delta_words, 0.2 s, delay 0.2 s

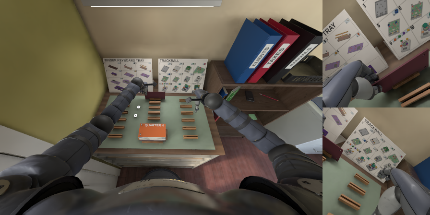R 216 541 435, 0 98 18, 2 -18 98, 96, tips 15 -19 119, 21 113 120, 4 113 121, -12 114 118, -28 110 98. L -120 632 594, 4 100 0, -1 0 -100, 0, tips 15 -40 125, 21 -55 125, 3 -54 126, -13 -49 122, -27 -50 109. Base. Head 0 54. Camera 716, 0 81 58, 100 0 0

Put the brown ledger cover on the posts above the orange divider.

Rt500500500i500500500m500500500r500500500l499501499 L up 45t501485495i499508497m501507497r500500500l500500500 B500500500
